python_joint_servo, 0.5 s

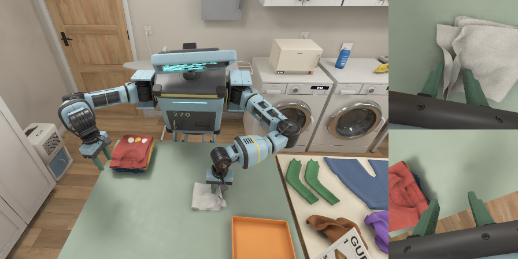R joints 121 61 -77 103 101 -99 -36, 491 -323 209, 3 14 -99, 98 -18 1, 49. L joints 109 37 -94 108 82 -84 70, 469 149 28, 1 1 -100, -3 -100 -1, 35. Torso joints 414. Base. Camera 1082 93 869, -78 -6 -62, -7 100 -1
right.servo_j([2.104, 1.065, -1.350, 1.789, 1.758, -1.730, -0.630])
right.gripper.move(0.049)
left.servo_j([1.910, 0.643, -1.645, 1.884, 1.434, -1.468, 1.223])
left.gripper.move(0.035)
torso.move(0.414)
base.move(0.000, 0.000, 0.000)

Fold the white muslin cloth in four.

left.servo_j([1.903, 0.662, -1.645, 1.889, 1.426, -1.463, 1.210])
left.gripper.move(0.014)
